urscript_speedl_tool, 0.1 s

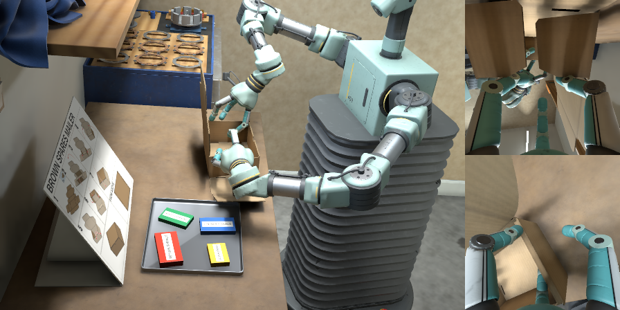R 37 867 1630, -56 82 -8, 71 53 46, 71, tips 0 -44 147, 38 22 147, -37 21 146. L 60 833 1420, -16 14 98, -83 51 -21, 50, tips 0 33 147, 29 -16 147, -28 -16 147. Base. Camera 1787, 4 52 85, 100 -8 0

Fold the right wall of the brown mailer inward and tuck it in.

speedl(in_tool([0.000, 0.000, 0.000, -0.01, -0.02, -0.04]), a=5) # right
rq_move(132) # right
set_thumb([0.000, 0.000, 0.000]) # right
set_index([0.000, 0.000, 0.000]) # right
set_middle([0.000, 0.000, 0.000]) # right
speedl(in_tool([0.000, 0.000, 0.000, 0.00, 0.00, 0.00]), a=5) # left
rq_move(149) # left
set_thumb([0.000, 0.000, 0.000]) # left
set_index([0.000, 0.000, 0.000]) # left
set_middle([0.000, 0.000, 0.000]) # left
set_base([0.000, 0.000, 0.00])
